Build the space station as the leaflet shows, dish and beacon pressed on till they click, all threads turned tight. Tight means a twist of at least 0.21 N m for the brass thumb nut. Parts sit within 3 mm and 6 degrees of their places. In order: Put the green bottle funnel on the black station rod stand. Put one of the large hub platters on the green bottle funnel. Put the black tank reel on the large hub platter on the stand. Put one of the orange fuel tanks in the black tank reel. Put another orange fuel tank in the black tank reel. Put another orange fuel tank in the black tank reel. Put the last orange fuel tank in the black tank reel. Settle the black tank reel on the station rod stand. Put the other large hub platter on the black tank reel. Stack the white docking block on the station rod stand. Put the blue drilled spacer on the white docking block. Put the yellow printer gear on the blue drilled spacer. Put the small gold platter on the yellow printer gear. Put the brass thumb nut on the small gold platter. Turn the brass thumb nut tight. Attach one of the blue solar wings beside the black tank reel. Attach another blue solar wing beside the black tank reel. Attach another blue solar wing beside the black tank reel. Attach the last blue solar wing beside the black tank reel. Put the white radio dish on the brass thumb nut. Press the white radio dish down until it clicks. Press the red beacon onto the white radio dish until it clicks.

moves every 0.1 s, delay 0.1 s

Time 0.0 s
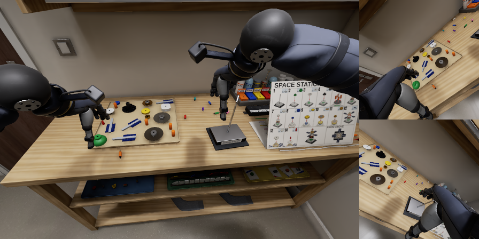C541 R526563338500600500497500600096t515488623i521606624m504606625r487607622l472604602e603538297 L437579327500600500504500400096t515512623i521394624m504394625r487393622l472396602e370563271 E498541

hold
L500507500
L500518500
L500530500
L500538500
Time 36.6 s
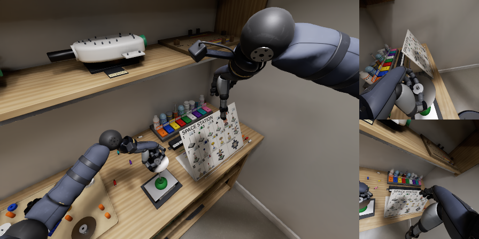C541 R526563338500600500497500600096t515488623i521606624m504606625r487607622l472604602e603537297 L475640337536589471436501423013t518473607i518434608m506456566r490458559l479459553e401618268 E498541

hold
hold
hold
L500509500
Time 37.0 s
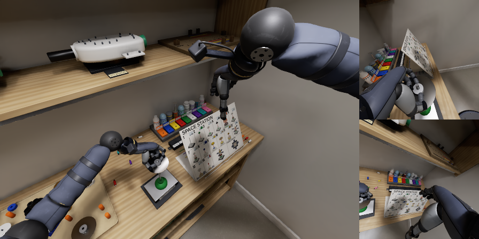C541 R526563338500600500497500600096t515488623i521606624m504606625r487607622l472604602e603537297 L475641337536589471436501423013t518473607i518434608m506456566r490458559l479459553e402618267 E498541

L500520500
L500526499
L500526500
L500527500
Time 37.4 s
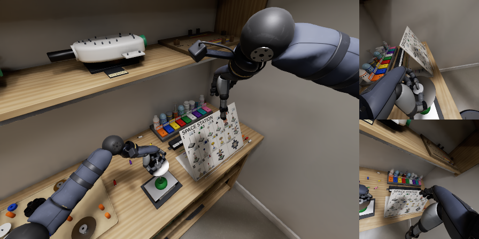C541 R526563338500600500497500600096t515488623i521606624m504606625r487607622l472604602e603537297 L475648337536589471436501424013t518474607i518434608m506456566r490458559l479459553e402619266 E498541

L500526500
L500526500
L500527500
L500527499
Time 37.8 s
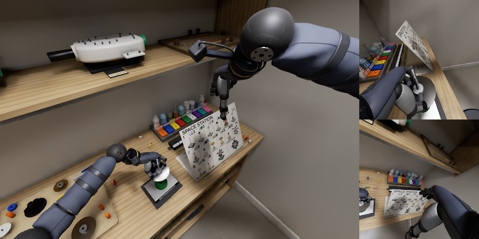C541 R526563338500600500497500600096t515488623i521606624m504606625r487607622l472604602e603537297 L475660337536589471436501424013t518474607i518434608m506456566r490458559l479459553e405622263 E498541

L500526500
L500524500
L500520500
L500515500
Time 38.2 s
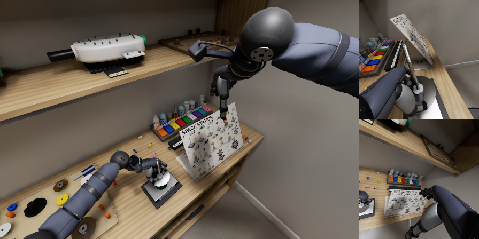C541 R526563338500600500497500600096t515488623i521606624m504606625r487607622l472604602e603537297 L475671337536589471435501424013t518474607i518434608m506456566r490458559l479459553e408624262 E498541

L500511500i500503499m500500501
Lt500499500i500501500m500500501
L500501500t500501500i500499500m500500499
Lt500503500i500498500m500500499
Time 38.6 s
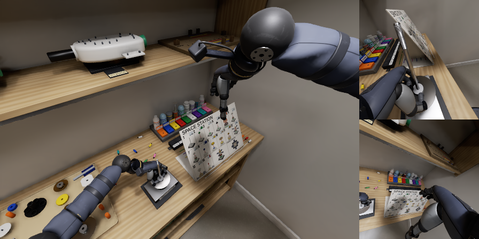C541 R526563338500600500497500600096t515488623i521606624m504606625r487607622l472604602e603537297 L475676337536589471436501424014t518474607i518434608m506456567r490458559l479459553e410625262 E498541

L500501500t500504500i500496500
Lt499505500i499495500
Lt498508501i499491500m500501504r500500502l500501502
Lt497507500i499492499m500500506l500502503
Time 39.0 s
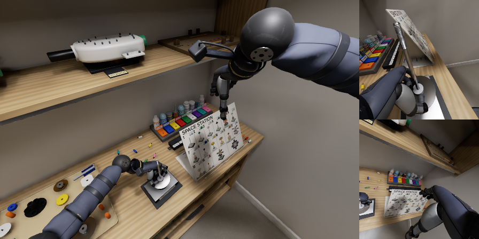C541 R526563338500600500497500600096t515488623i521606624m504606625r487607622l472604602e603537297 L475676337536589471436501423020t518478606i517430608m506456566r490458559l479459553e409625262 E498541

Lt497506500i499493500m500500506
Li499496500m500500504r500500502l501501503
L499500500t498501500m500500503r500502505l500500504
L499494499t500497500i500503500l500499503
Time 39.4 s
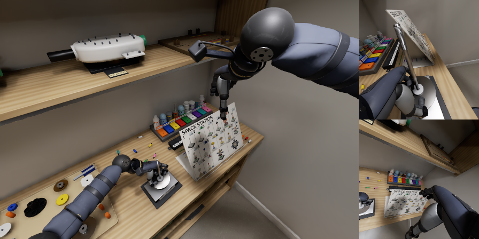C541 R526563338500600500497500600096t515488623i521606624m504606625r487607622l472604602e603537297 L475676337536589471436501423029t516483607i516422607m506456573r490458562l479461557e409625262 E498541

L499486500t501494499i501506499m500500498r500501500l500499499
L500482500t501492498i501508498m500500497r500500497
L500484500m500500497
L500490500t500503500i500498501m500500503r500500502l500500502
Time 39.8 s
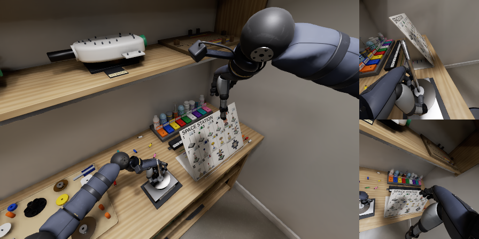C541 R526563338500600500497500600096t515488623i521606624m504606625r487607622l472604602e603537297 L475670337536589471436501423019t517477605i517429606m506456571r490460563l479460557e408624262 E498541

Lt500505501i499496502r500500502l500500502
Lm500500503
Lr500500502l500500501
L498500499500499500500t500497500i500503500
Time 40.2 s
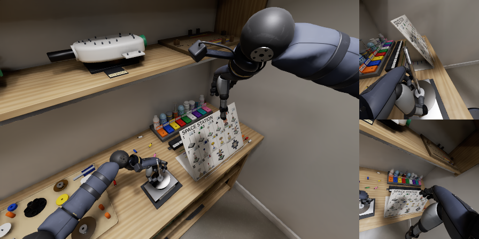C541 R526563338500600500497500600096t515488623i521606624m504606625r487607622l472604602e603537297 L475669337536589471436501423024t516481606i516426608m506456574r490460564l478461559e407624262 E498541

L488501497500495500500t500499500i500502499r500500501
L474502494500490500500t500497500i501504499m500500497r500500498l501500498
L460502491500485500500t500502500i500501500m500501500r499500500l501500500
L451502489500481500500t500499500i500502500m500500499r499500500l501500500
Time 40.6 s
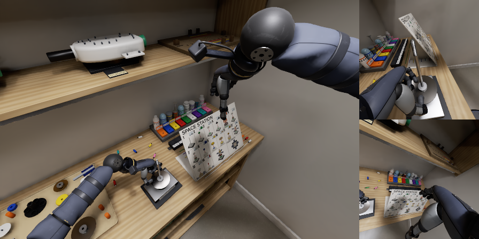C541 R526563338500600500496500600096t515488623i521606624m504606625r487607622l472604602e603537297 L467669336539589475444501417021t516479606i517429607m506456573r490460565l479461559e403624258 E498541

L448502488500480500500i500500501m500500502r500500501l500500501
L448503488500480500500t500499500i500501500m500500501
L448503488500479500500t500499500i500499500m500500501
L448503489500479501500i500499500
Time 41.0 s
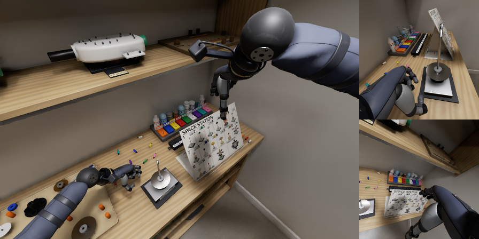C541 R526563338500600500496500600096t515488623i521606624m504606625r487607622l472604602e603537297 L445670331544589488471501404020t516478606i517430607m506457574r490460566l479461559e392621241 E498541

L448503489500480501500
L448503488500480500500
L448503488500479500500
L448503488499479501500
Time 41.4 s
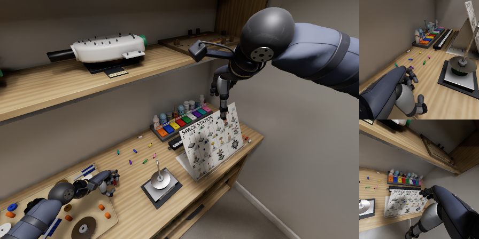C541 R526563338500600500496500600096t515488623i521606624m504606625r487607622l472604602e603537297 L422671327546589502502501400020t516477606i517429607m506457574r490460566l479461559e385616226 E498541

L448503488499480501500
L448503489500480500500
L449503489500479500500
L449503488500479501500
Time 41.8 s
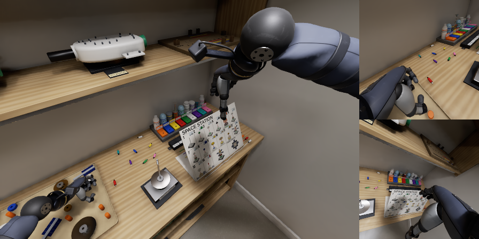C541 R526563338500600500497500600096t515488623i521606624m504606625r487607622l472604602e603537297 L400672322543589515533501405020t516477606i517429607m506457574r490460566l479461559e383613215 E498541

L449503488499479501500
L449503488499479500500
L449503489500479500500
L449504489500479501500
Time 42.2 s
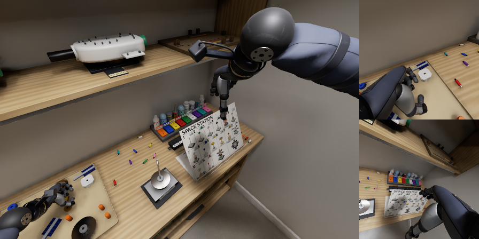C541 R526563338500600500497500600096t515488623i521606624m504606625r487607622l472604602e603537297 L377673317536589527560500420020t516477606i517429607m506457574r490460566l479461559e387614208 E498541

L449503489499480501500
L450503489499480500500
L450503490500479500500
L450503490499479501500
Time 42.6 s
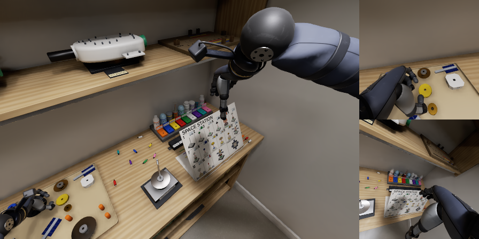C541 R526563338500600500497500600096t515488623i521606624m504606625r487607622l472604602e603537297 L355675313526589536582500442020t516477606i517429607m506457574r490460566l479461559e391617207 E498541

L451502490499480501500
L454502491499481501500
L463502493500484500500
L474502495500489500500
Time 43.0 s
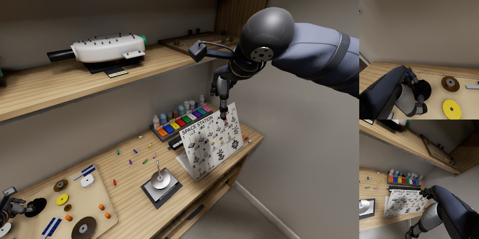C541 R526563338500600500497500600096t515488623i521606624m504606625r487607622l472604602e603537297 L333676309514590542595500468020t516477606i517429607m506457574r490460566l479461559e394621213 E498541

L487501497500494501500
hold
hold
hold
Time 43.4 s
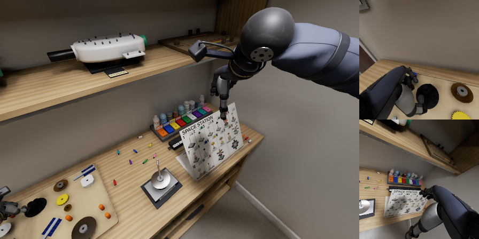C541 R526563338500600500497500600096t515488623i521606624m504606625r487607622l472604602e603537297 L328676308511590543597500476020t516477606i517429607m506457574r490460566l479461559e394622216 E498541

hold
L501507507
L502514513499500500500
L502518514
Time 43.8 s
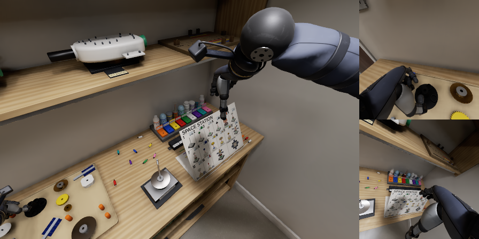C541 R526563338500600500497500600096t515488623i521606624m504606625r487607622l472604602e603537298 L329678310511590543597500475020t516477606i517429607m506457574r490460566l479461559e394623217 E498541

L501518510t501496500i500504500
L501518505i500505500
L501515502t501496500
L501509500i500505500
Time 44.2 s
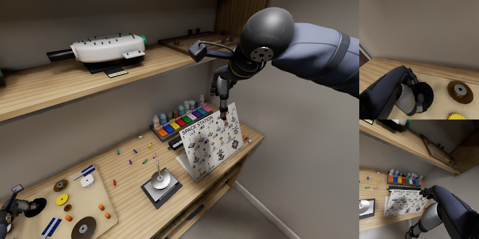C541 R526563338500600500497500600096t515488623i521606624m504606625r487607622l472604602e603537297 L329686313511590542597500475015t517474606i517432607m506457574r490460566l479461559e395624224 E498541

Lt500498500i500505500
Lt500498500i501505500
Lt500497500i501505500
Lt500501500i500501500
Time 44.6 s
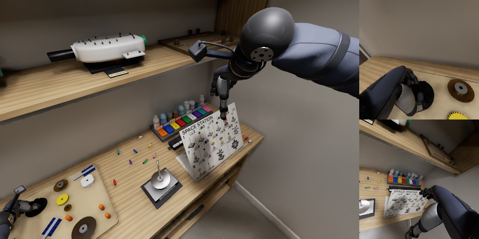C541 R526563338500600500497500600096t515488623i521606624m504606625r487607622l472604602e603537297 L329687313511590542597500475010t517472606i518437608m506457574r490460566l479461559e396625225 E498541

Lt500499499i500502499m500500499
Lt500496498i500504497m500500497r500500497l500500497
Lt501494498i501505497
L500498500m500500497r500500497l501500497
L500491500t500494498i501507497m500500497r500500497l501499498
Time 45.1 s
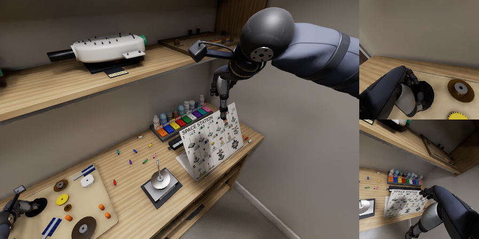C541 R526563338500600500497500600096t515488623i521606624m504606625r487607622l472604602e603537297 L329687313511590542597500476008t518471606i518438608m506457572r490460563l479461557e396625225 E498541

L501483500500501500500t500495498m500500497r500500497l501499498
L506477501500503500500m500500497l500500498
L513475502500507500500m500500497r500500497l500500498e492492484
L526476504500514500500e489488478
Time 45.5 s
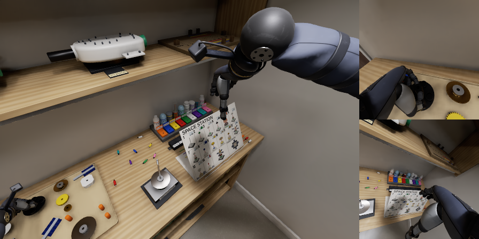C541 R526563338500600500497500600096t515488623i521606624m504606625r487607622l472604602e603537297 L330681313511590542596500474008t518470606i518437608m506457568r490460560l479460555e395624222 E498541

L539478507500520500500m500500497r500499497l500499498
L546479508500523499500
L547478509500524499500
L547479509500525500500m500499498r499499499l500499499
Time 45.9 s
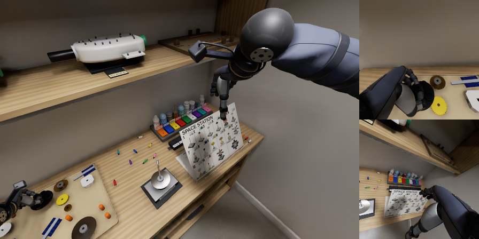C541 R526563338500600500497500600096t515488623i521606624m504606625r487607622l472604602e603538297 L345671316522590537586500450008t518470606i518437608m506457565r491459557l479459552e390619213 E498541

L547479509501525500500
L548479509501525499500
L548478509500525499500t499495498m500499499r500498499
L547478509500524499500
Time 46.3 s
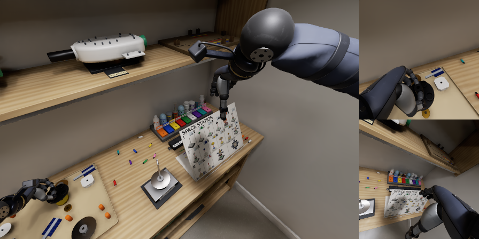C541 R526563338500600500497500600096t515488623i521606624m504606625r487607622l472604602e603538297 L366662319533590527563500422008t518470606i518437608m506456563r490458556l478458551e383611209 E498541

L548478510500524499500
L548478510500525500500
L548478510501525500500
L548478510501525499500
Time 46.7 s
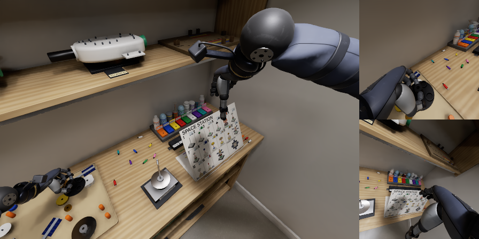C541 R526563338500600500497500600096t515488623i521606624m504606625r487607622l472604602e603538297 L387653323541590513531500405009t518470607i518437608m506455562r490457556l478458551e376604213 E498541

L548478510500524499500
L548477510500524500500
L548478511500524500500
L548478511501524499500
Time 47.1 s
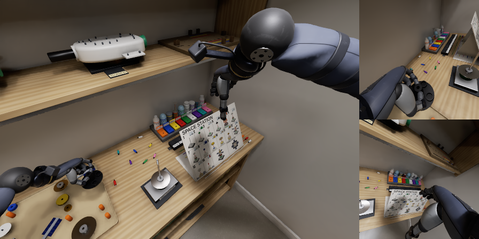C541 R526563338500600500497500600096t515488623i521606624m504606625r487607622l472604602e603538297 L408644326543590498495500400009t518470607i518437608m506455562r490457556l478458551e372601224 E498541

L549478510501524499500
L549478510500524500500
L549479510500523500500
L546481509500521499500
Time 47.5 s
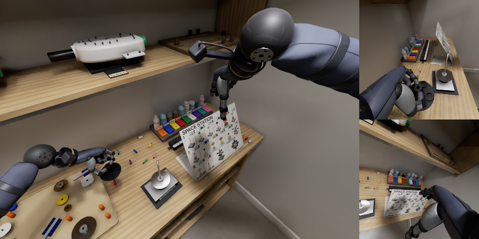C541 R526563338500600500497500600096t515488623i521606624m504606625r487607622l472604602e603537297 L427636329541590485464500407009t518470607i518437608m506455562r490457556l478458551e375604242 E498541

L543483508500519499500t499497498i501506498
L539486507500516500500t499499499i501504499m500501501r500500501
L535488506500513500500m500501503r500501502l501501501
L530492505500510500500l501501502
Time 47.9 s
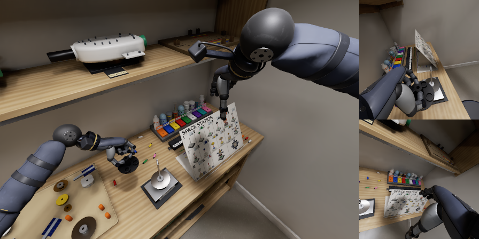C541 R526563338500600500497500600096t515488623i521606624m504606625r487607622l472604602e603537297 L448628333533590472435500424009t517470607i518437608m506455563r490457556l478458551e383607259 E498541

L524495504501507499500m500500503r500501502
L513498502
L504499500i501505498
hold
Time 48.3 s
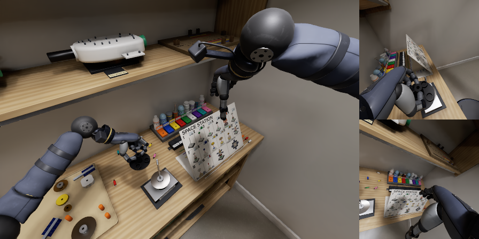C541 R526563338500600500497500600096t515488623i521606624m504606625r487607622l472604602e603537297 L458625334530590469427501431008t517470606i518437608m506456566r490458558l479459553e389608267 E498541

hold
Lm500500499
Lt499498498
Lt500498498r500500499
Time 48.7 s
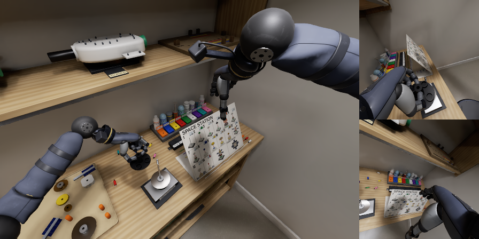C541 R526563338500600500497500600096t515488623i521606624m504606625r487607622l472604602e603538297 L458625334531590469428501431008t517470607i518438608m506456566r490458559l479459553e390608268 E498541

Li500505497m500500499l500500499
L501500500
L510500502500500501500m500500499
L521500504t499497499r500499499
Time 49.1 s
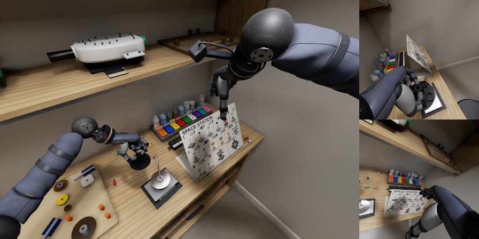C541 R526563338500600500497500600096t515488623i521606624m504606625r487607622l472604602e603538297 L458625334531590469428501431009t518470606i518437608m506456565r490458558l479459553e390608268 E498541

L528501505501501501500i501506498m500500499l500499499
L529501505502501501500
L527500505
L522501503501500501500
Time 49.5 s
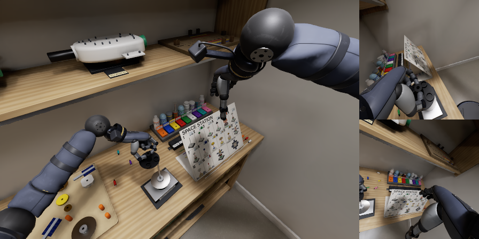C541 R526563338500600500497500600096t515488623i521606624m504606625r487607622l472604602e603537297 L468626336529591470427501432008t517470607i518438608m506456564r490457557l478458552e395609273 E498541

L512501502
hold
L499503500
L499505500
